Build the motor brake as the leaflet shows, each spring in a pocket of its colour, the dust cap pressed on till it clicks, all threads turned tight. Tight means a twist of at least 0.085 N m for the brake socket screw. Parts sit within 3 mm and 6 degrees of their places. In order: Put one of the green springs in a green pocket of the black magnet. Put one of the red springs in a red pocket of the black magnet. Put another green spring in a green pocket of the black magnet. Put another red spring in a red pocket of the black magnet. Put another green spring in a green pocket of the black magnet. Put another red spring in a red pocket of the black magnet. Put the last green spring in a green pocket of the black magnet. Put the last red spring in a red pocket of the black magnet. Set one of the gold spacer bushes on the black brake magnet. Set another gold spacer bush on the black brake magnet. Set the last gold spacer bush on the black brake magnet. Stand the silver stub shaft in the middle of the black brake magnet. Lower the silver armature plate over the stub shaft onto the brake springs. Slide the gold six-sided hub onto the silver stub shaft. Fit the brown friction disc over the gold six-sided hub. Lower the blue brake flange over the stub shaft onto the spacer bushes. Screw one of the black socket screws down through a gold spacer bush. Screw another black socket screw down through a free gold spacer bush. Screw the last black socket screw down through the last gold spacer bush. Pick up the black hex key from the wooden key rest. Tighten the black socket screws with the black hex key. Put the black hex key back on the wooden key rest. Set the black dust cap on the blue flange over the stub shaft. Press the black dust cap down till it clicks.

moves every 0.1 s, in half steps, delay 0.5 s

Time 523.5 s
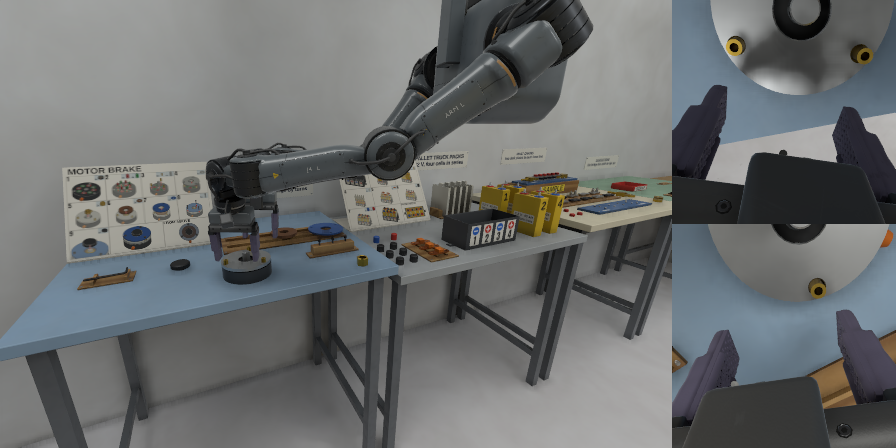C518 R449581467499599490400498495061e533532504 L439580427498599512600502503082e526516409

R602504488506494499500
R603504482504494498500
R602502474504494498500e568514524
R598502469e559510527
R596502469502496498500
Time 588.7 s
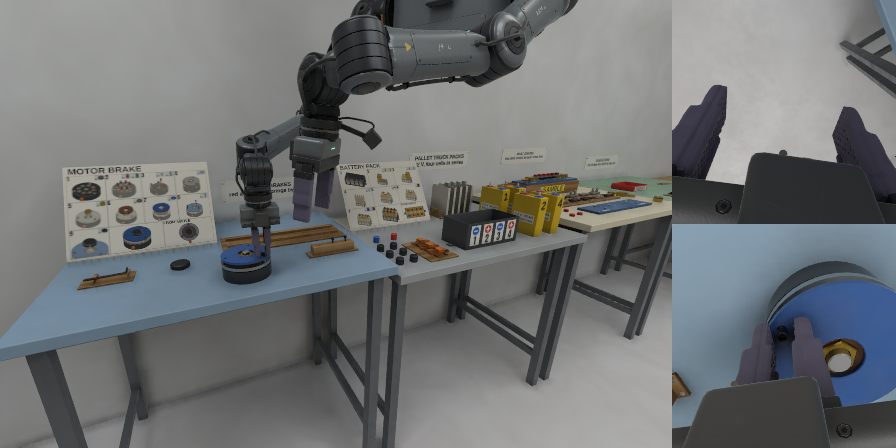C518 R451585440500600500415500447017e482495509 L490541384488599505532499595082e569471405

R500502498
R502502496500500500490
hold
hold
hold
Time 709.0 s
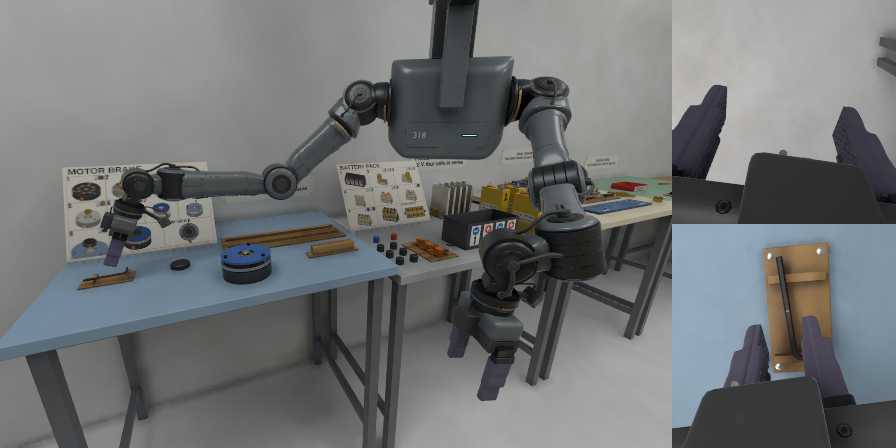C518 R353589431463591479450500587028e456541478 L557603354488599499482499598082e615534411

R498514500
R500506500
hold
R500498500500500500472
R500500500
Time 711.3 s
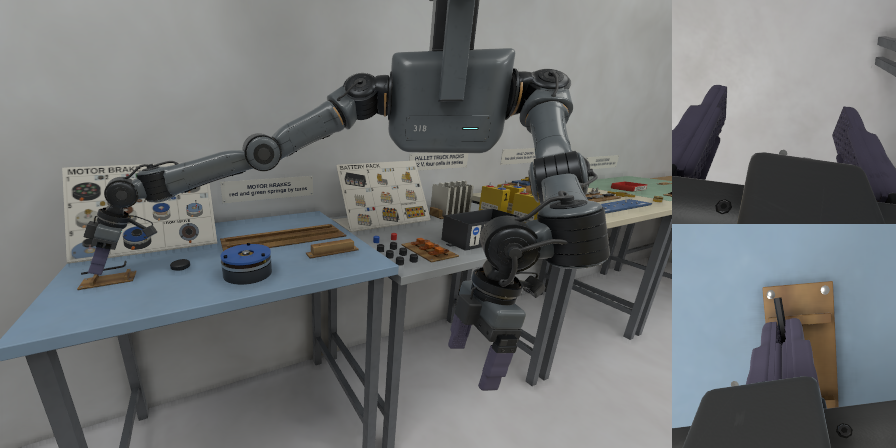C518 R346590428463591479451500587005e447519474 L557595354487599499482499598082e615527411

R500458500e500456498 L500458500e500458500
R500458500e498456498 L502460500e500458500
R500456500e500458500 L500456500e500456498
R500458500e500458500 L500458500e500458498
R500460500e498456500 L500460500e500458500
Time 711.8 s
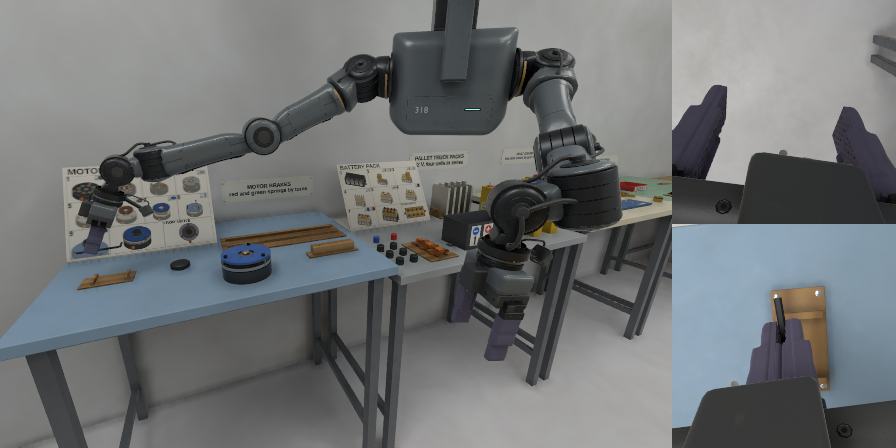C518 R346577428463591479451500587005e447508474 L557582354487599499482499598082e615514411

R500460500e498456500 L500462500e500460500
R500460500e500458500 L500460500e500460500
R500458500e500460500 L500458500e500460500
R502458500e500460500 L500458500e500460500
R500464500e498454498 L500464500e502460500
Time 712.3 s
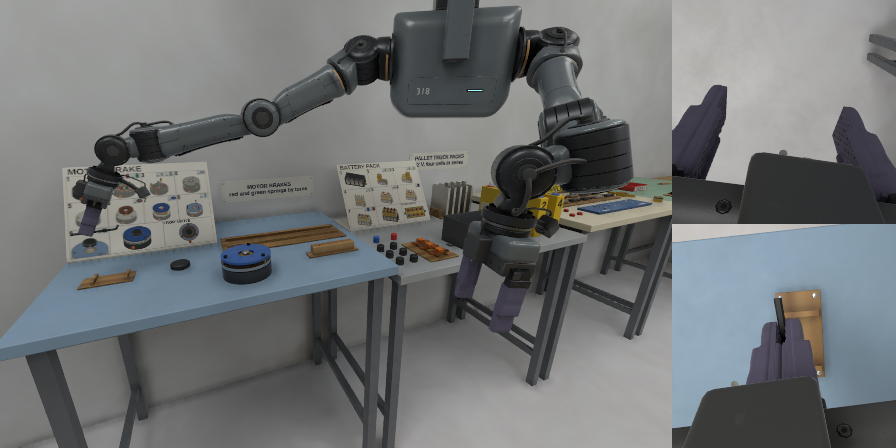C518 R346565428463591479451500587005e447496474 L557570354487599499482499598082e615502411

R500474500e495448495 L500474500e502464500
R500482500e497466496 L500484500e502478500
Re498492498
hold
hold
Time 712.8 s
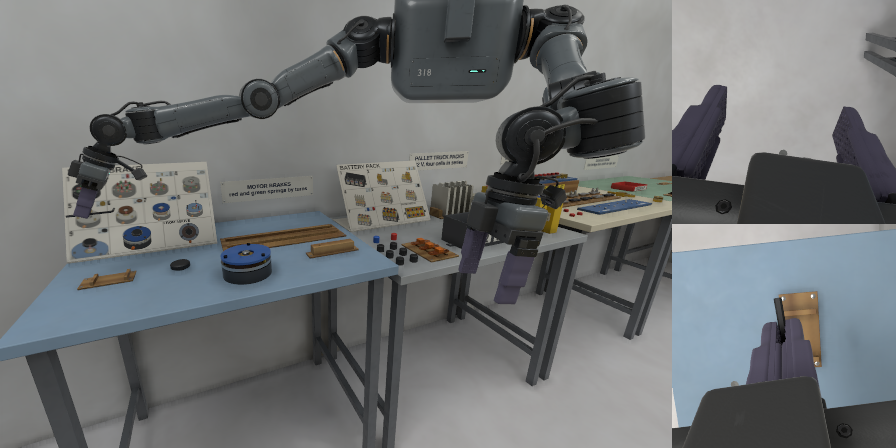C518 R346554428463591479451500587005e447484474 L557559354487599499483499598082e615490411

hold
hold
hold
Le503486488
Le506476481
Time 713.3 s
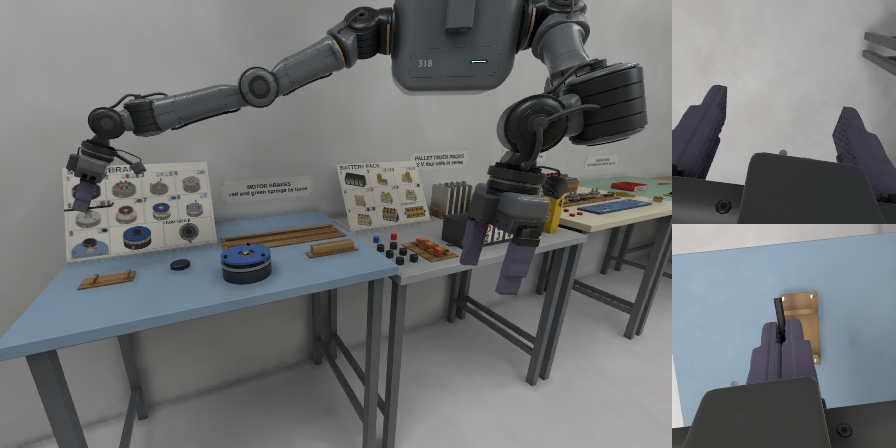C518 R346552428463591479451500587005e447480474 L557557354488599499482499598082e615488411

Le506472481
Le506472483
Le504474484
R500500500 Le504476486
Le504476486
Le503476488
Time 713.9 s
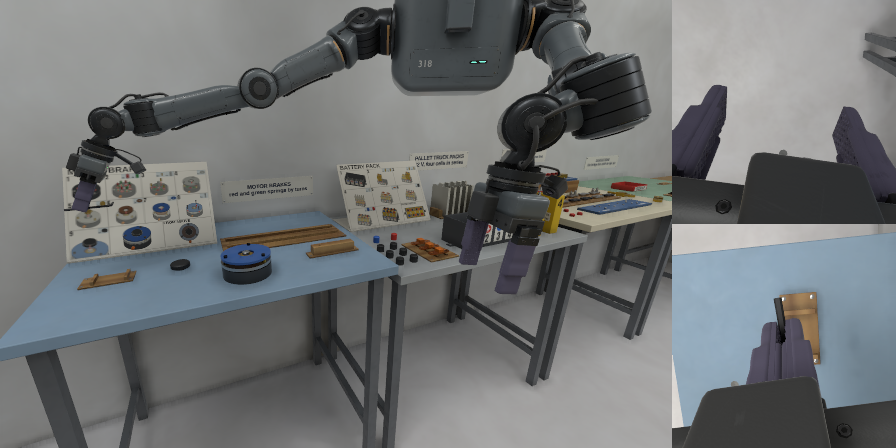C518 R346552428463591479451500587005e447480474 L556557354488599499482499598082e616483408

Le501476488
Le501476488
Le501476490
Le503476490
hold
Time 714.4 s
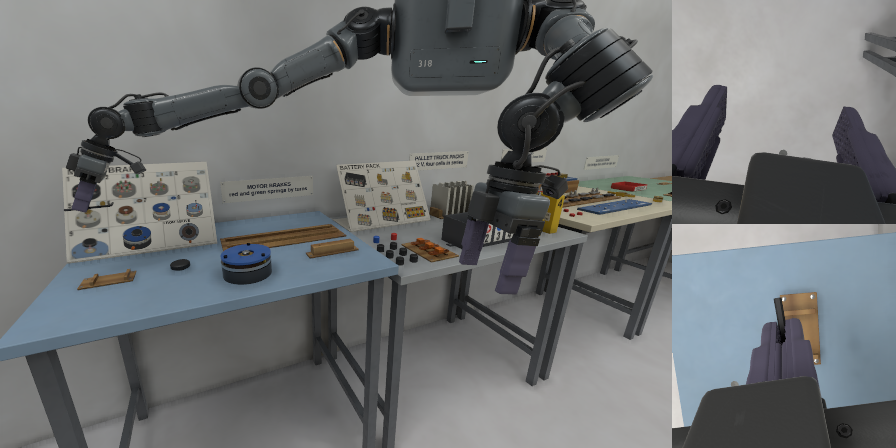C518 R346552428463591479451500587005e447480474 L557557354488599499482499598082e618477405

hold
hold
hold
R525498493500498498500 L500498504502498502460
R552498484498496498500e544580521 L497496508505496505460
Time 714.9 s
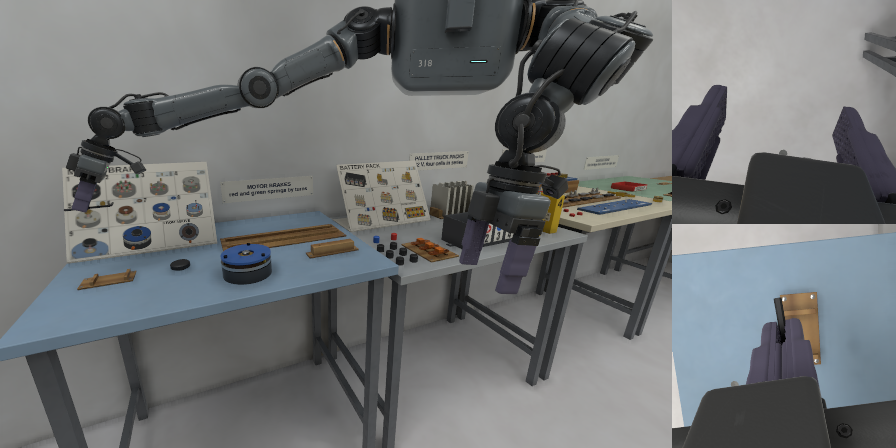C518 R346551428463591479451500587005e447480474 L557557354488599499483499598082e618471402

R583502480498494496500e564594524 L499496512509494509460
R600496476498492496500 L494494515511492511500
R608496475498492496500 L492492519512490514460
R608496475497492496500 L491490521516486516465
R608496473497492496500 L491490523520486517500
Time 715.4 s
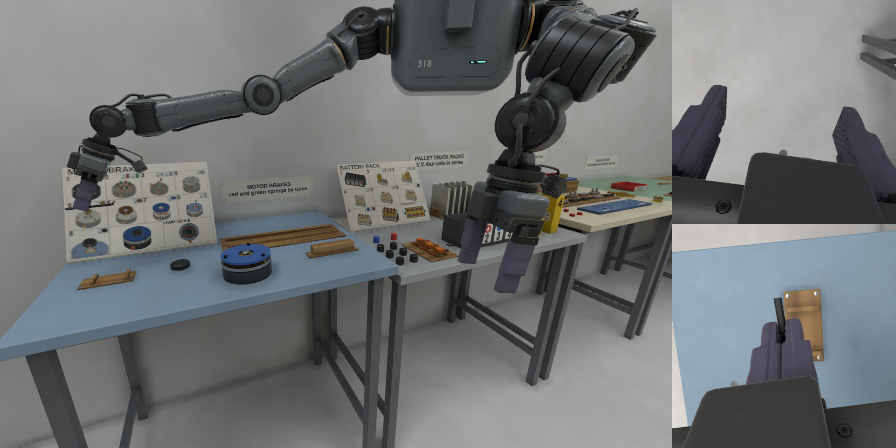C518 R352551426464591478450501586005e452489476 L556556355486599500481497598082e619471402

R610496473498492496500 L491490523520486517500
R610496471498492496500 L489490525520488517500
R608496471497492494500 L491488525520488517500
R608494471497492494500 L491488523520486517500e522510501
R610494471497492496500 L491488523520488515500e522504499
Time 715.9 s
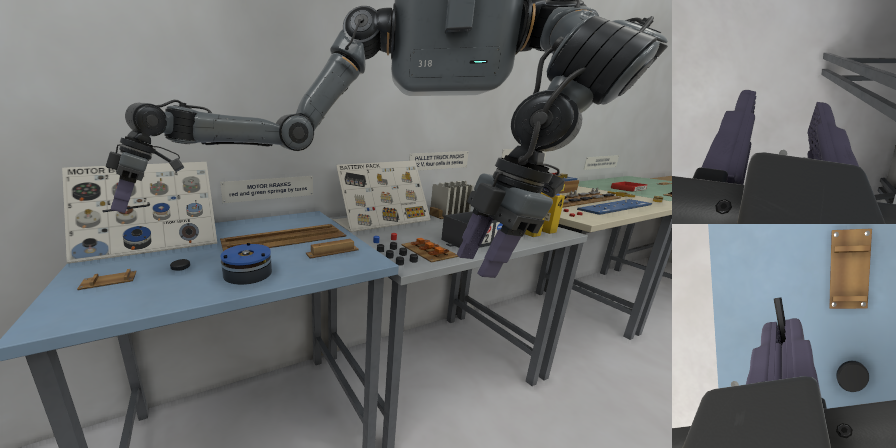C518 R380550420469591474443504582005e474511478 L554554360472595512472480594040e624474402

R610496471497492496500 L489488523520488515500e520504498
R608496471497492496500 L491488523522488515500e518506500
R606494470497492496500 L491486525522488515500e516506498
R608496473497492496500 L491488523522490515500e516504502
R608496473497492496500 L491488523525490513500e512502501
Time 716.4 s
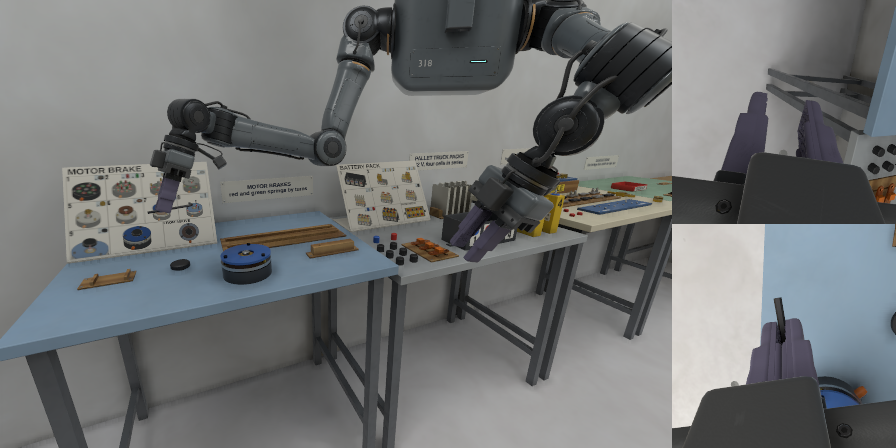C518 R410548412474592469438509578005e497520476 L551551367456586525466458584026e630477402

R606494472496492498500 L491488523525490513500e514506502
R606494472496492498500 L491486523523490513500e516508502
R608496473497492496500 L491486525525492513500e512506503
R608496473497492496500 L491486523525492513500e512508503
R606494472497492496500 L493488521525492511500e510508503
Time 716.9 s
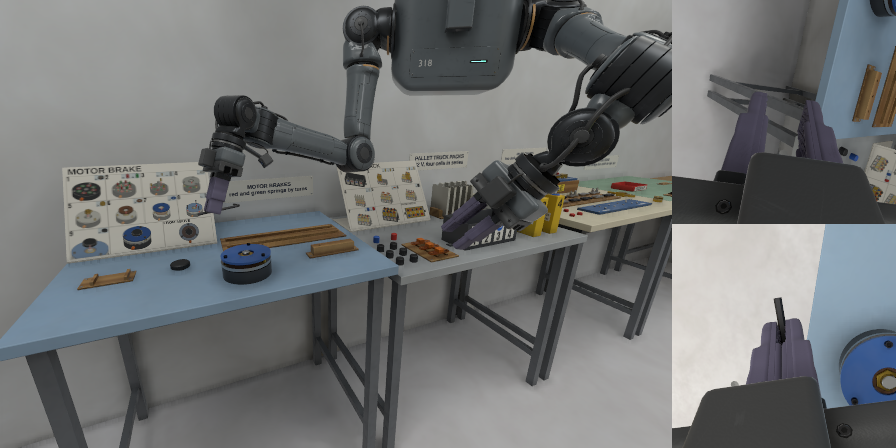C518 R441547405480591464433514573005e516524479 L549547374442572537464436568026e634479403

R606494474496492498500 L493486523525492511500e510508503
R606494472496492498500 L489486525525494511500e509508507
R606494472497492496500 L489488527527494511500
R606494472495492495500 L489488525527494511500
R606494472494492497500 L485488526525496511500
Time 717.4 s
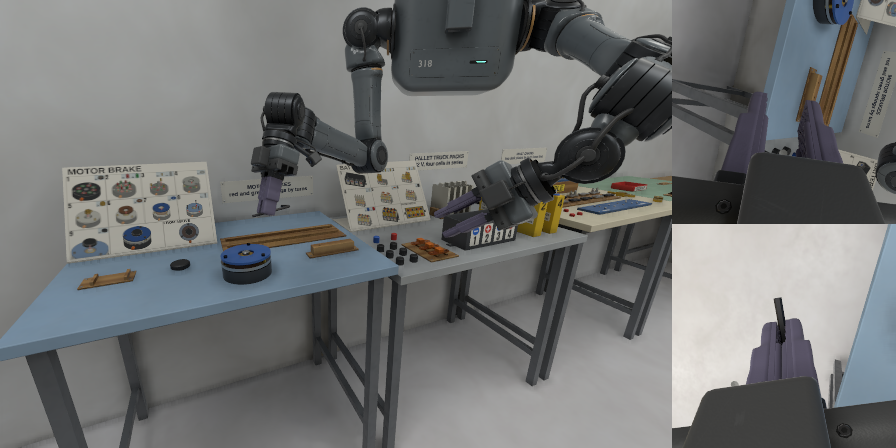C518 R471545398485591460428518567005e525526489 L547544380430555546468418548026e638481403

R606494472496492498500 L481490528523496511500
R606494472496492498500 L481494524517496508500e499516506
R604494472496492498500 L483498520512498503500e502508504
R583496478496492498500 L486502514e498506504
R558498483496494498500 L489502509502500502500e496504503
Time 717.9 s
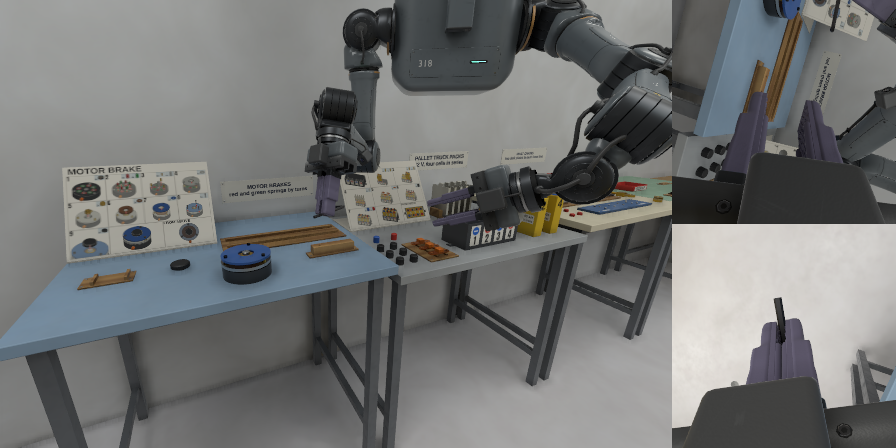C518 R501543390490589456424522561005e518527497 L543540387423535554475406525026e638485406

R533500492 L494502503e498502502
hold
hold
hold
hold
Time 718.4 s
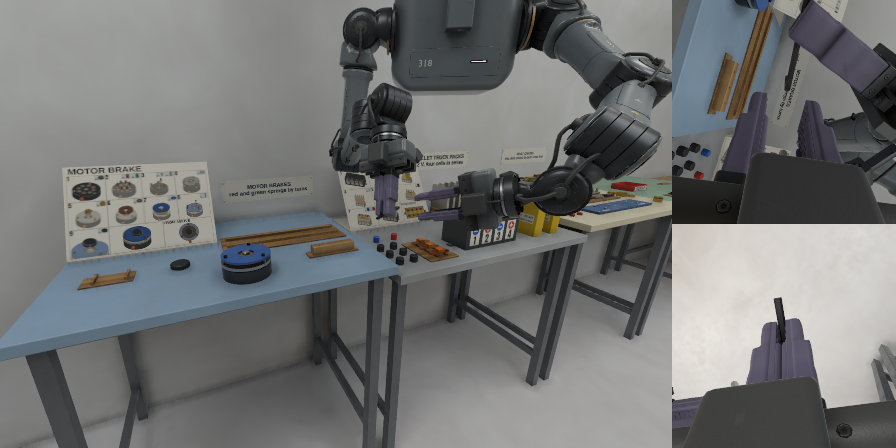C518 R526542384495588452420525555005e508526492 L539540392421526555479403515026e637487407

hold
R498498498
hold
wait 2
B500500498
B500500494
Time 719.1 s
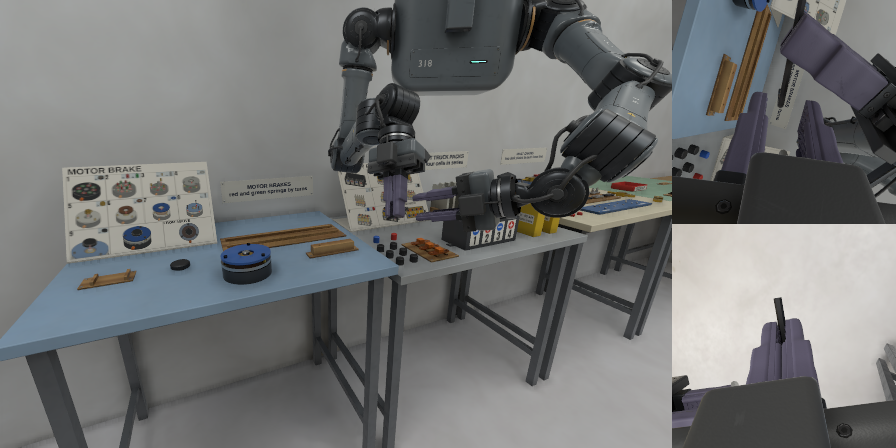C518 R527542384495588452420526555005e508526491 L539540392421526555479403515026e637488407

B500500488
B500500480
B500500473
B500500466
B500500460
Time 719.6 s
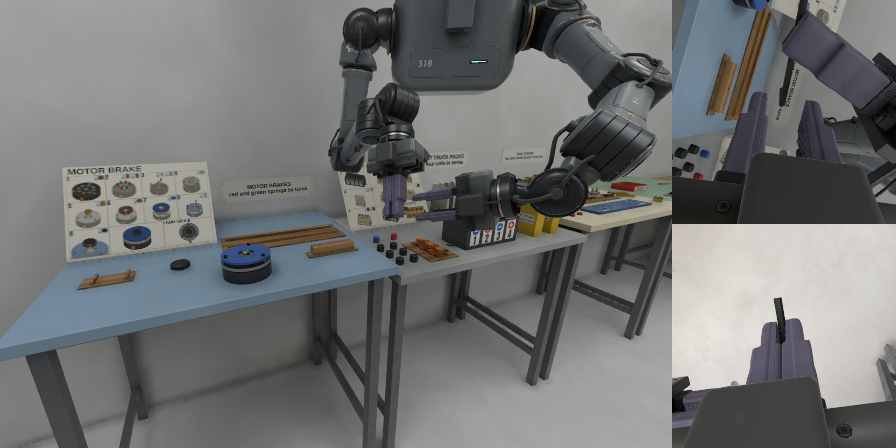C518 R526542384495588452421526555005e508526492 L538540393421526556479403515026e636488407

B500500454
B500500448
B500500442
B500500438
B500500434
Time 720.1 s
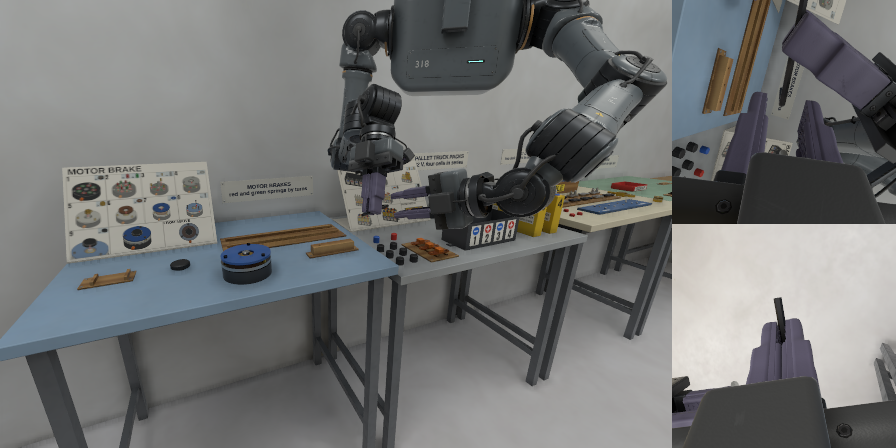C518 R513542391489588453428526564005e508526500 L526540398428526564481403517026e625488401

B500500429
B500500426
B500500424
B500500421
B500500419
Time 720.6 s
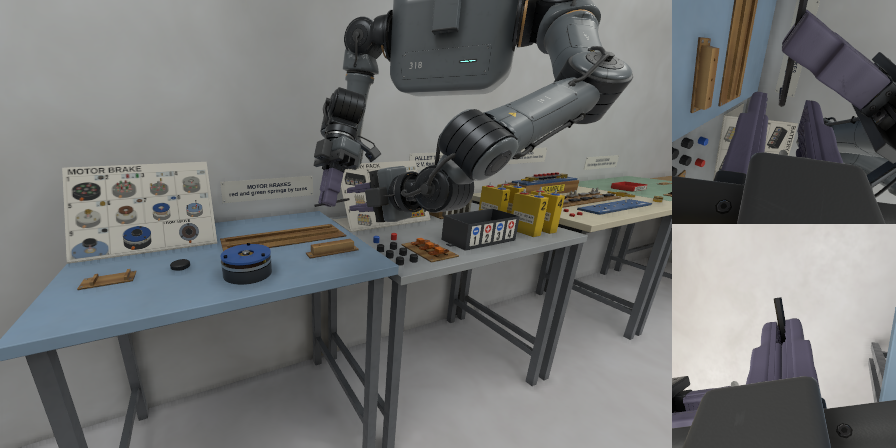C518 R490542409479588457444526579005e510526517 L504540413444526579485403521026e602488394

B500500418
B500500418
B500500419
B500500420
B500500420
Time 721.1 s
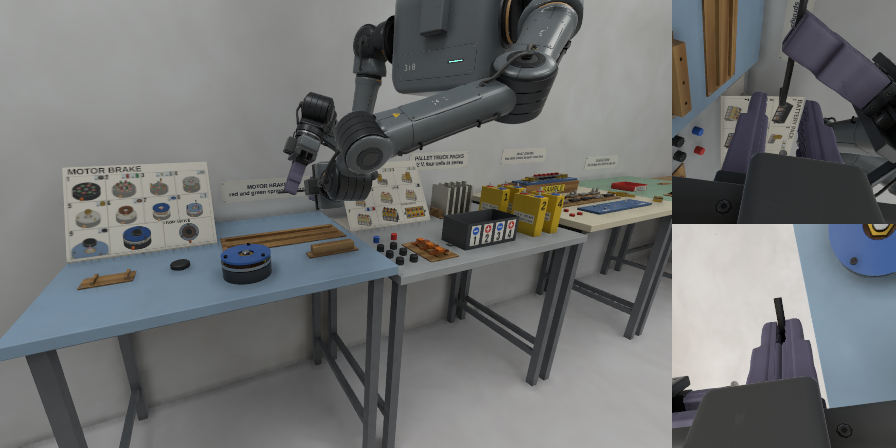C518 R468542440467588465470526592005e518526537 L482540440471526592492403524026e569487392

B500500422
B500500426
B500500429
B500500433
B500500437
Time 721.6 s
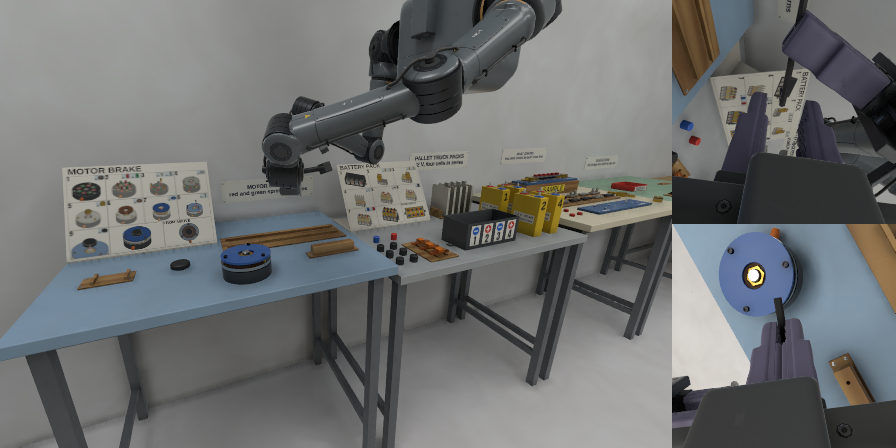C518 R455542478458588477500526597005e533526554 L469540473501526597500403526026e537487401

B500500442
B500500447
B500500452
B500500458
B500500465
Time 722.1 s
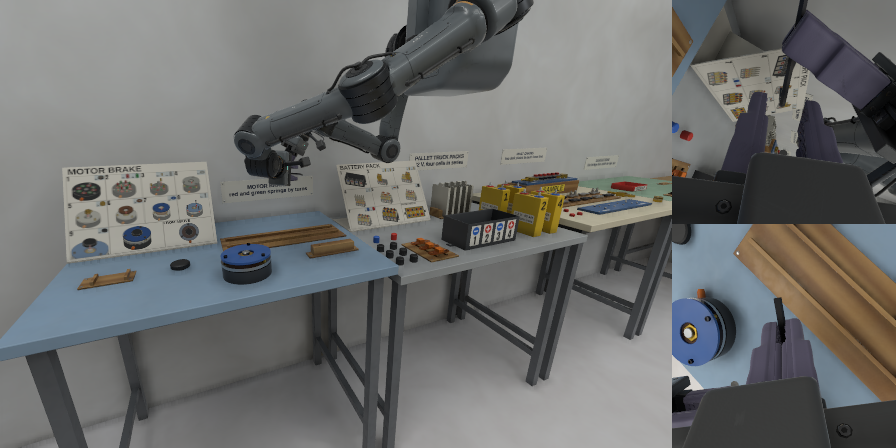C518 R454542513453588489526526593005e550526565 L466540505527526593507403525026e512487416

B500500472
B500500478
B500500485
B500500493
hold
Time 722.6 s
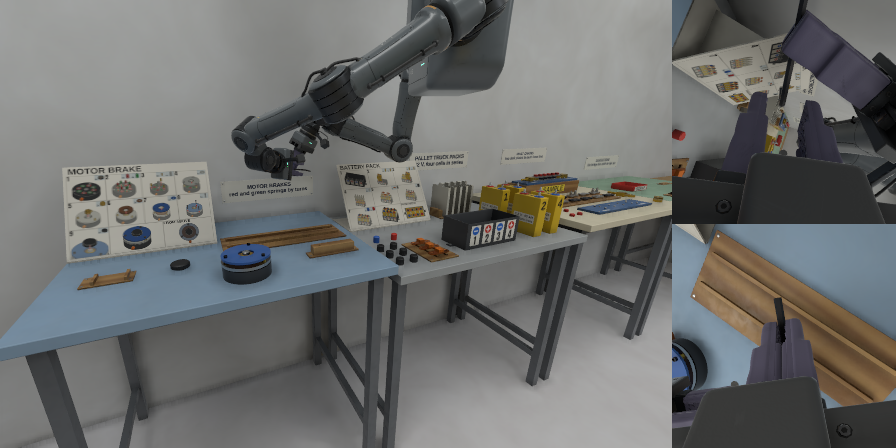C518 R458542535452588498542526587005e562526570 L469540525543526587511403523026e498488430

hold
hold
hold
L505504511
L512508522500500498500
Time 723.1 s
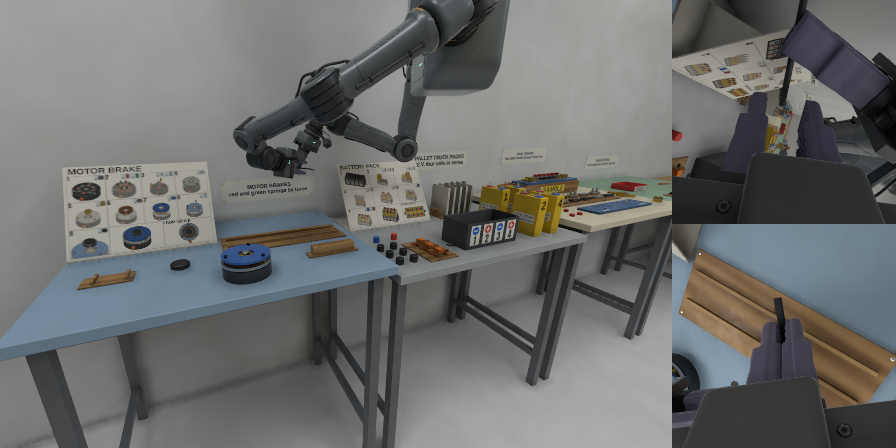C518 R460542541452588500546526585005e565526571 L470540530547526585513403522026e495488434

L515508526
L513506524
L510506519
L508506517
L505504511
L502500502
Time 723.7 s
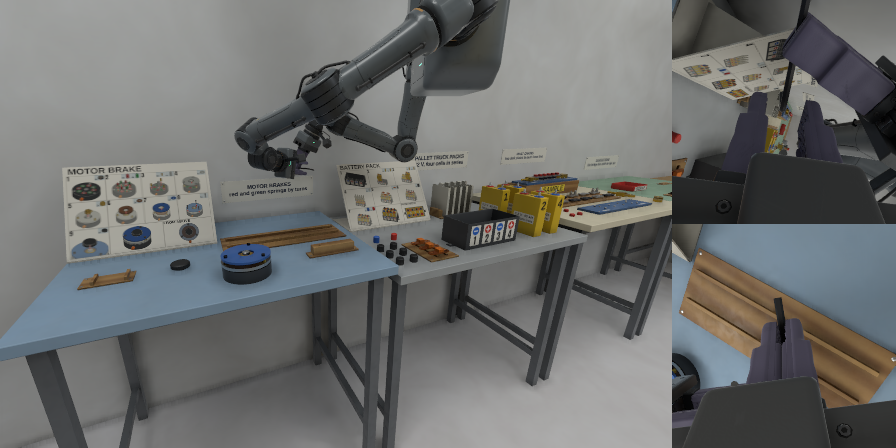C518 R460542541452588500546526585005e565526571 L472541533547525585512403522026e496489436

hold
L500500498500500500474
L500500500
hold
hold
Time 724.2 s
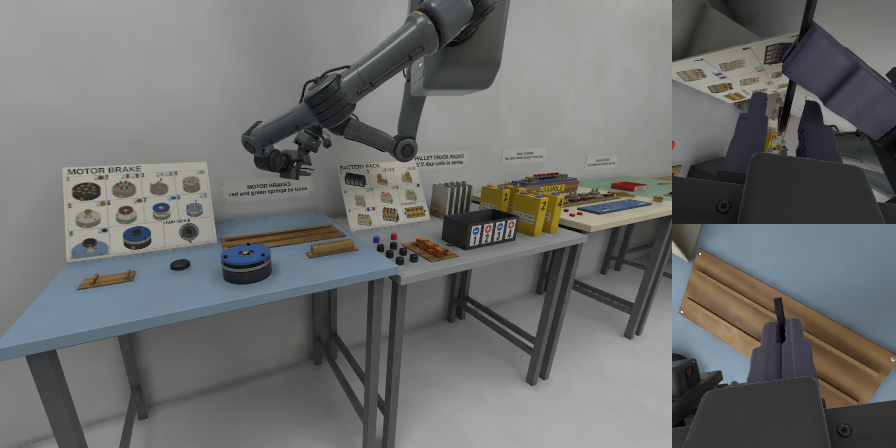C518 R460542541452588500546526585005e565526571 L474542538547525585512403522026e497490438

hold
hold
hold
hold
hold
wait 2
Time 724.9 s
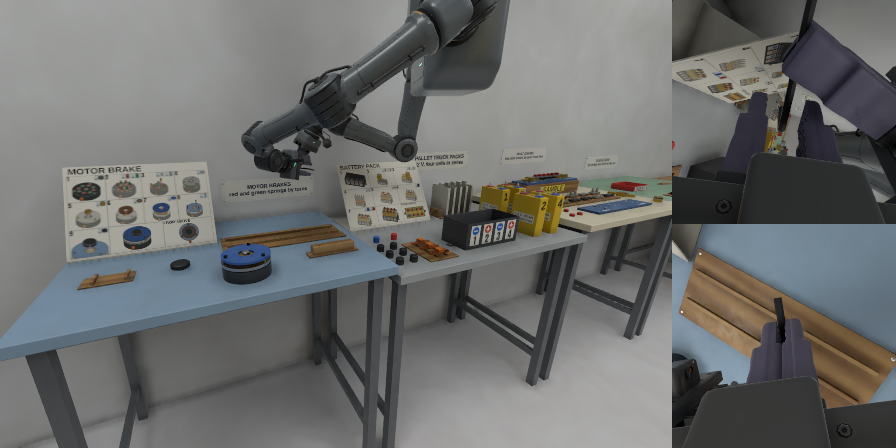C518 R460542541452588500546526585005e565526571 L474542537547525585512403522023e497490438

hold
R500500500500500500517
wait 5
R506488501
R516470500
R524458499
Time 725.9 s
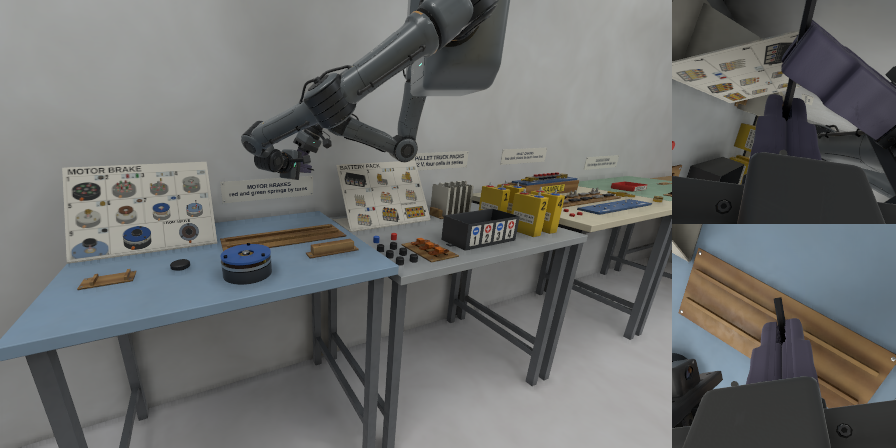C518 R460542541452588500546526585014e565526571 L474542537547525585512403522005e497490438

R524456499
R516468500 L493506489495502505500
R508486501 L484518468490504517500
L471530442482506530500
L461540421475510539500
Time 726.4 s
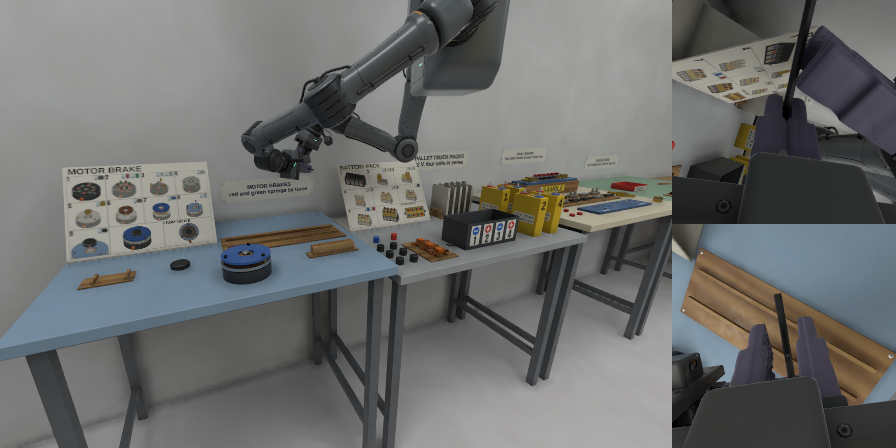C518 R463537541452588500546526585022e567526568 L474542537547525585512403522005e497490438

L453544408471512543500
L451546405468514545500
L453546404468518545500
L453544404469520543500
L451544403467522540500
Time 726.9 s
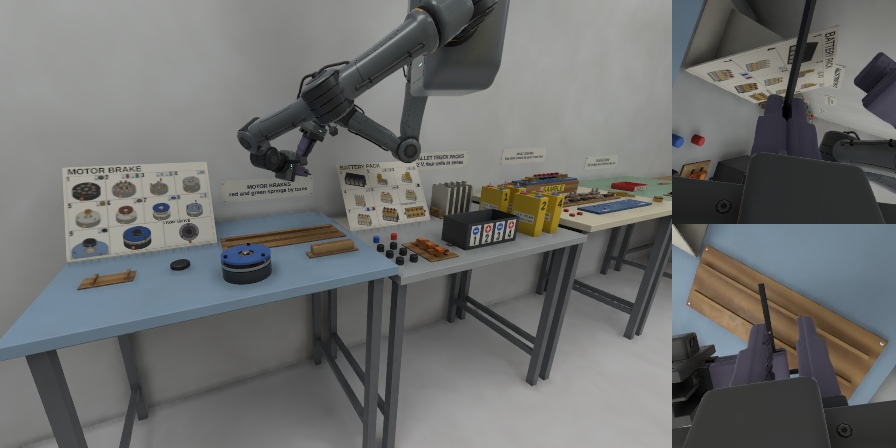C518 R466532541452588500546526585022e568526566 L469547528544541580528409531005e494485431

L451542403465524538500
L449540403463524536500e484466496
L449540403462526534500e488468501
L449540401462526532500e489476505
L451538402462526530500
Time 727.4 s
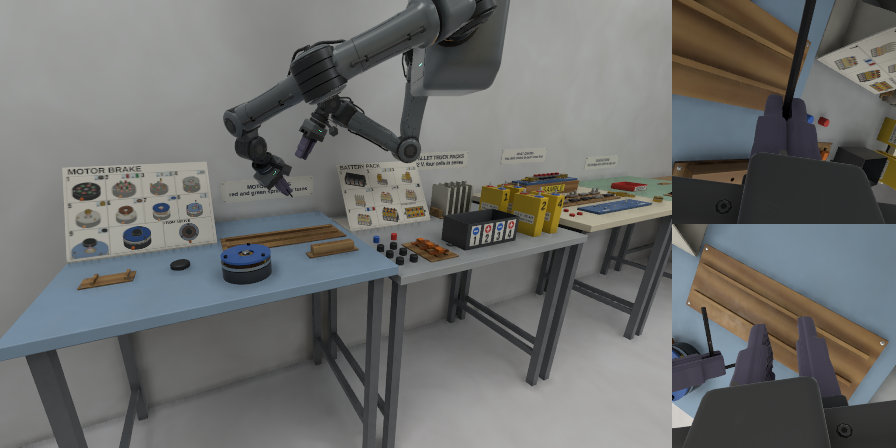C518 R466532541452588500546526585022e567526566 L456560501530578555567441546005e490476422

L456532414465524524500
L467524436472520519500
L480514463482512512500
L494506485
L498502498
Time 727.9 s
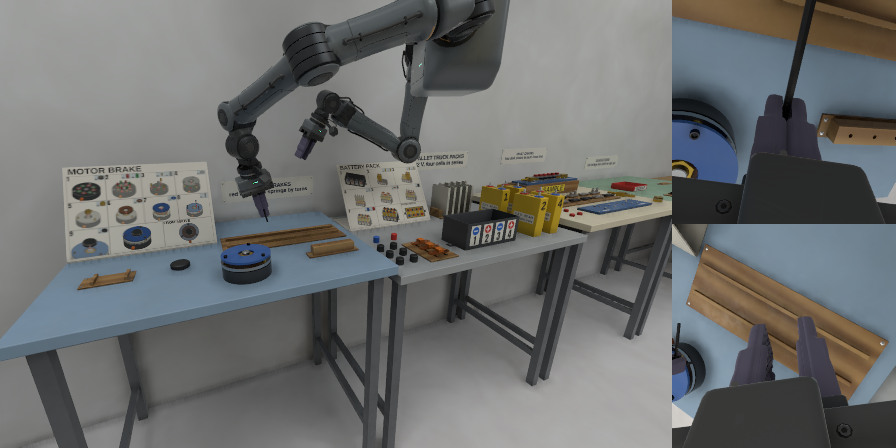C518 R466532541452588500546526585022e567526566 L442571474511598519590483539005e487469422

hold
hold
hold
hold
R500500498
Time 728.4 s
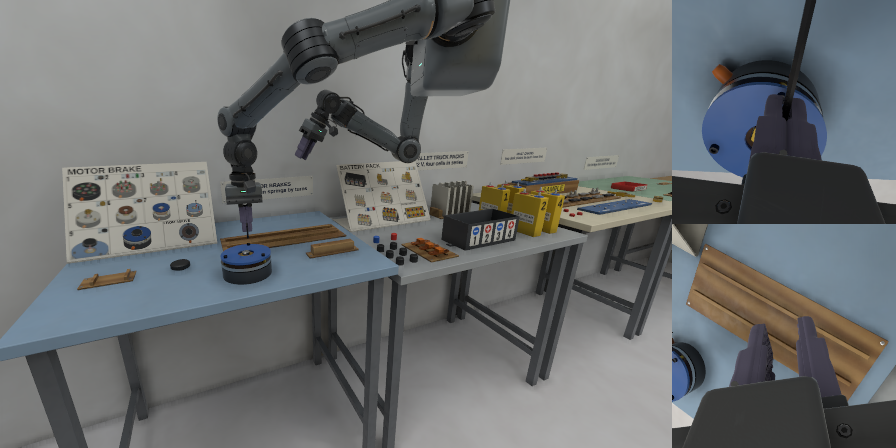C518 R466532541452588500546526585022e567526566 L436576461500600500596500529004e487468424

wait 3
L500502500
L500506500
L500510500
L500512500
L500512500
L500512500
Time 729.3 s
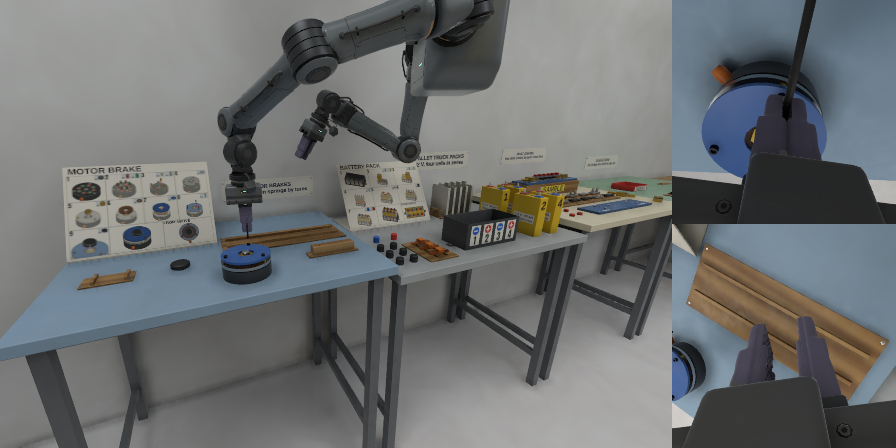C518 R466532541452588500546526585022e567526566 L436576461500600500596500529004e487468424

L500510500
L500510500
L500508500
hold
hold
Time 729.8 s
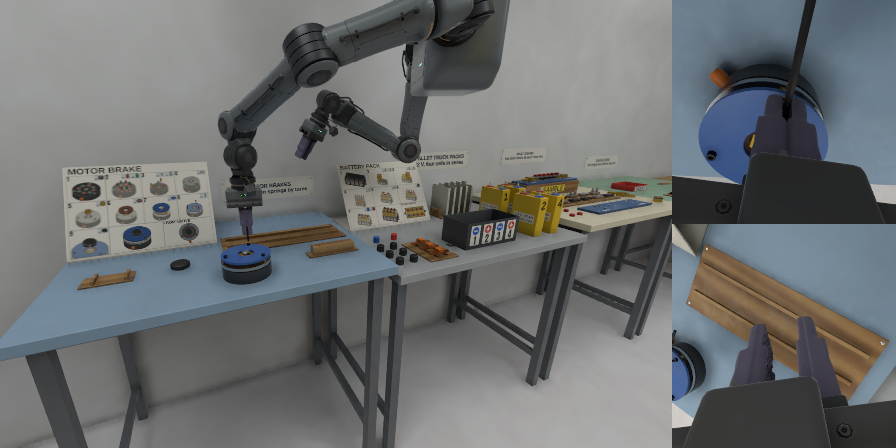C518 R466532541452588500546526585022e567526566 L436579461500600500596500529004e487470426

L502502500500514500500
L502502500500526500500
L504502500500530500500
L504502500500532500500
L504502500500532500500
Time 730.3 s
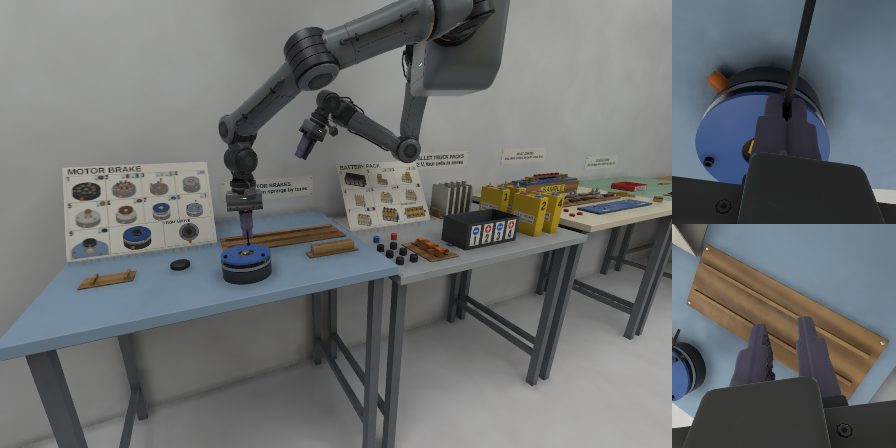C518 R466532541452588500546526585022e567526566 L436580461500600500596500529005e488471427

L504502500500530500500
L504502500500532500500
L504502500500532500500
L504502498500532500500
L504502498500532500500
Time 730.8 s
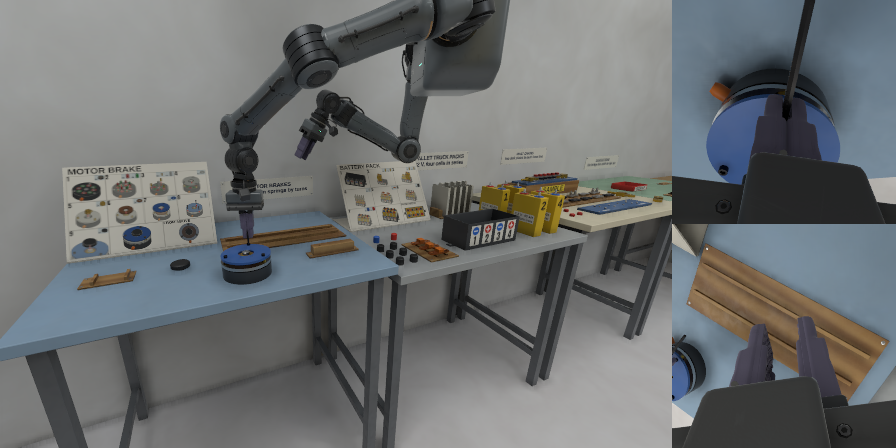C518 R466532541452588500546526585022e567526566 L436580461500600500600500505004e487470426

L504502498500532500500e493488505
L504502498500530500500
L502502498500520500500
hold
hold
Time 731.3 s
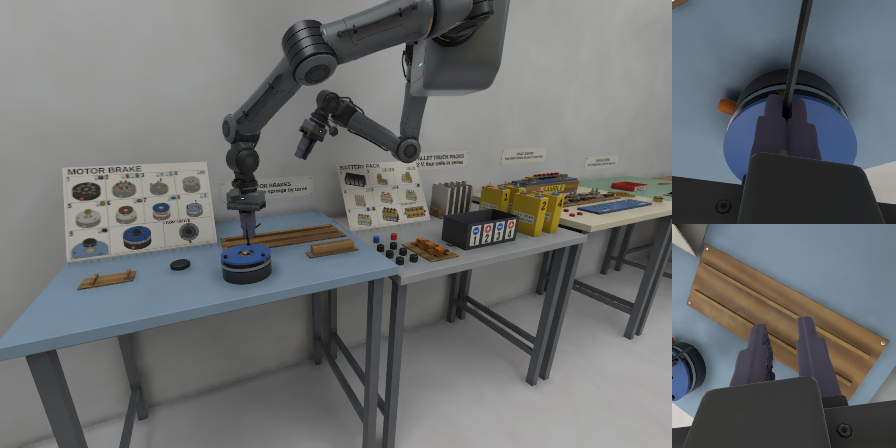C518 R466532541452588500546526585022e567526566 L437580461500600500597500476005e486468426

L500502500498494500500
L500502500498488500500
L500502500500486500500
L500500500502486500500
L500494500
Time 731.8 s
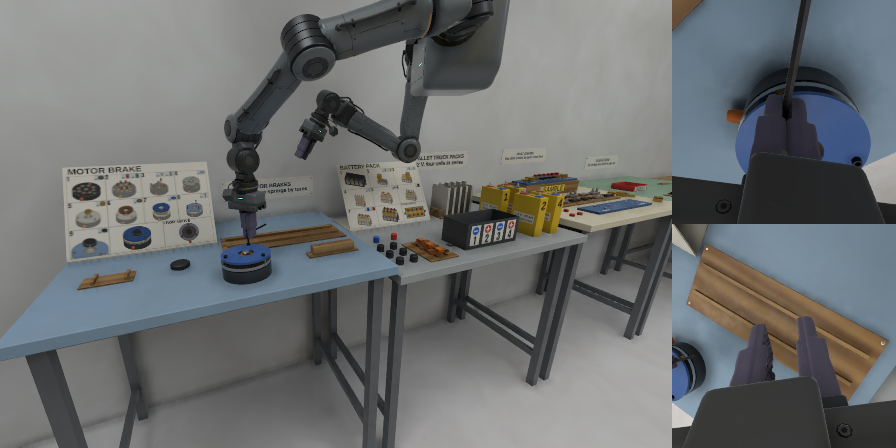C518 R466532541452588500546526585022e567526566 L437580461500600500592500461005e486466427

L500490500
L500490500
L500496500
hold
hold
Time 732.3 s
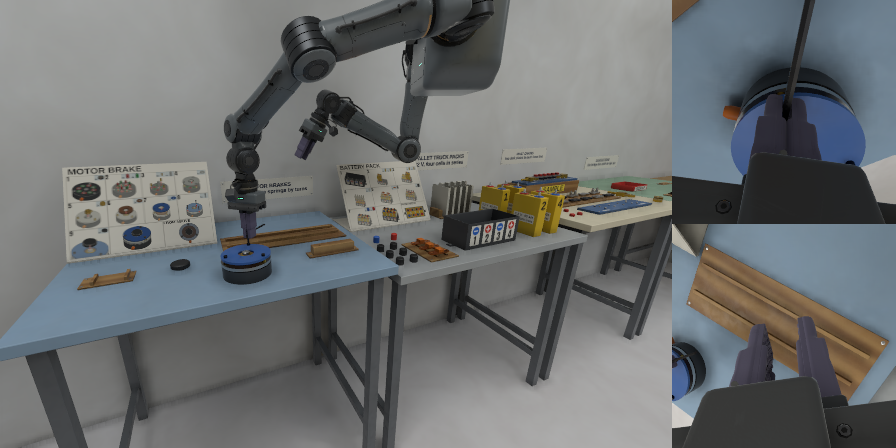C518 R466532541452588500546526585022e567526566 L437580461500600500595500470005e486467426

L505482493500494500500
L512466483498484500500
L523474462500464500500
L539494444500446500500
L546506435500440500500
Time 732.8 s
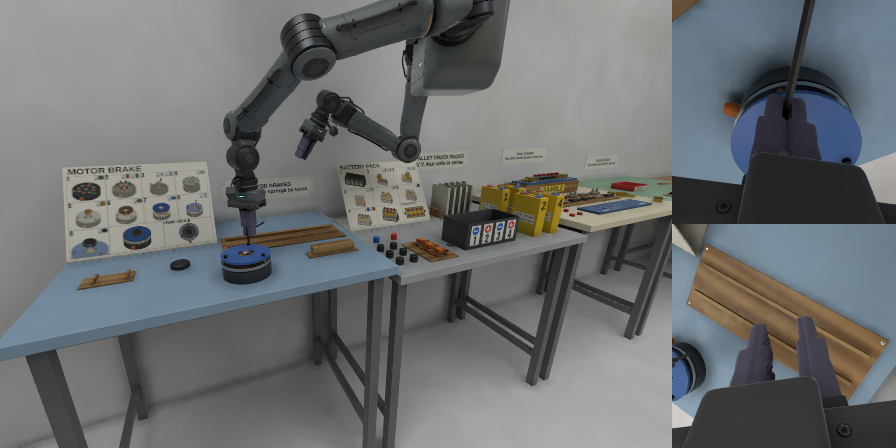C518 R466532541452588500546526585022e567526566 L437579461500600500596500471005e486466426

L544508439500442500500
L534506454500454498500e522502450
L522506468500468498500
L510502483500484500500
hold
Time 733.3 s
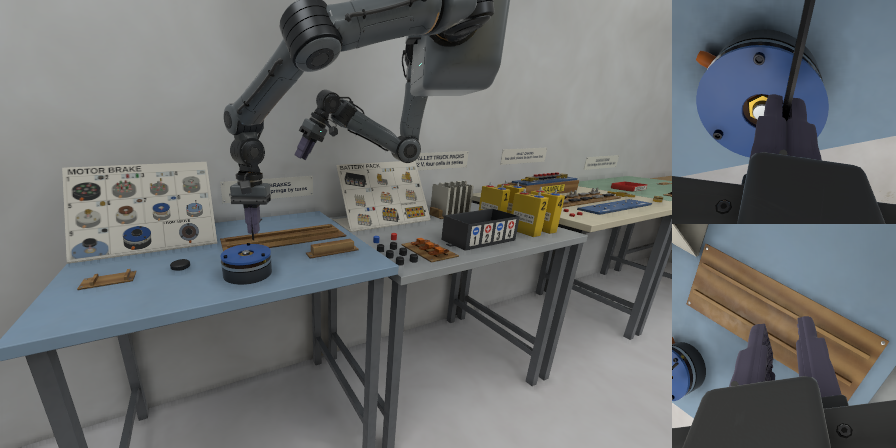C518 R466532541452588500546526585022e567526566 L445575450500600500600500508005e490464408

hold
hold
L500504500
L500508500
L498510502
